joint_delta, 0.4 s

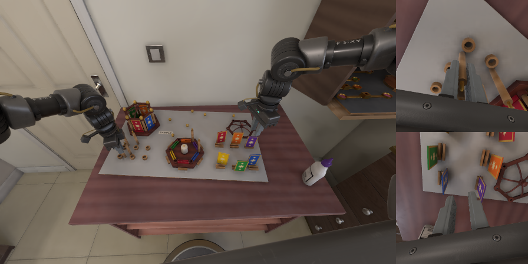R joints 113 39 -120 110 -70 12 -122, 502 -300 204, 0 0 -100, 99 16 0, 20. L joints 90 29 -113 78 -68 5 61, 588 282 73, 0 0 -100, 98 19 0, 11. Torso joints 832. Base. Camera 128 -12 663, 65 -10 -75, -15 -99 0

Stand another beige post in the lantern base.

L507503503508493502504489
